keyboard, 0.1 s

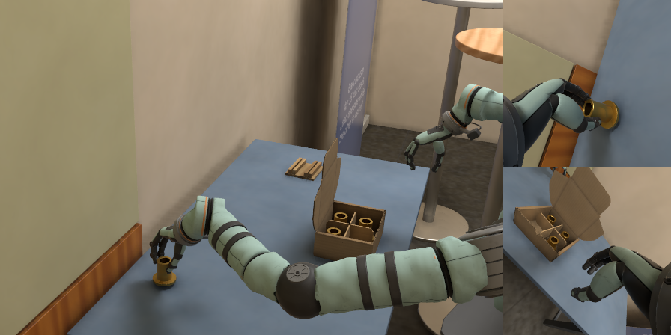R 451 659 1475, 0 100 0, -97 0 25, 39, tips 12 14 104, 18 65 105, 3 65 105. L -161 782 1192, -27 96 -5, 63 13 -77, 26, tips 13 -20 104, 18 -59 105, 4 -58 105. Base. Camera 832, 1 42 91, 100 -4 0

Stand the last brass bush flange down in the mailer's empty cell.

R> x1 L> d1 r15 e1 x15
